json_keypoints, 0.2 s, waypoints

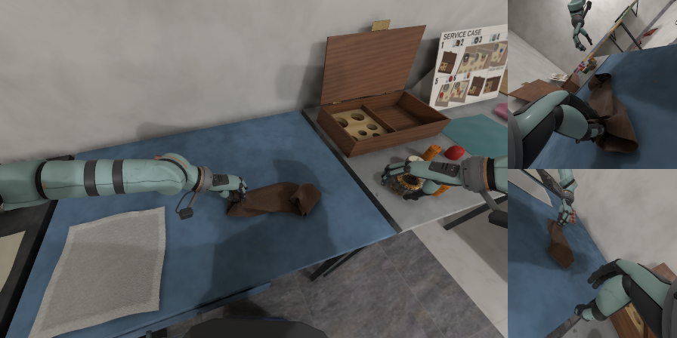R 450 -317 910, 12 13 -98, 66 73 17, 40, tips 13 13 104, 18 65 105, 4 65 105. L 473 59 816, 9 -25 -96, -31 91 -26, 1, tips 13 -31 105, 18 -45 105, 3 -44 106. Base. Head 2 38. Camera 190 3 1286, 64 3 -77, 3 -100 -1
{"right": {"points": [436.4, -332.7, 1028.1, 430.8, -339.1, 904.8, 470.1, -295.3, 915.2], "thumb": [12.6, 12.9, 104.4], "index": [17.9, 65.5, 105.3], "middle": [3.8, 65.1, 105.5]}, "left": {"points": [461.7, 88.6, 932.1, 469.4, 68.4, 813.5, 475.9, 49.0, 819.2], "thumb": [13.3, -30.6, 105.0], "index": [18.4, -45.4, 105.4], "middle": [3.3, -43.6, 105.9]}, "base": [0.0, 0.0, 0.000], "head": [0.036, 0.663]}

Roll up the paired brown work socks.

{"right": {"points": [435.9, -333.7, 1027.2, 430.3, -339.9, 903.9, 469.5, -296.3, 914.2], "thumb": [12.4, 12.5, 104.4], "index": [18.0, 65.3, 105.3], "middle": [3.8, 65.8, 105.5]}, "left": {"points": [470.3, 58.0, 965.8, 473.9, 48.2, 845.9, 478.2, 28.9, 849.3], "thumb": [14.7, -52.4, 96.3], "index": [16.9, -32.5, 99.5], "middle": [3.5, -35.6, 101.9]}, "base": [0.2, -0.1, 0.000], "head": [0.035, 0.661]}
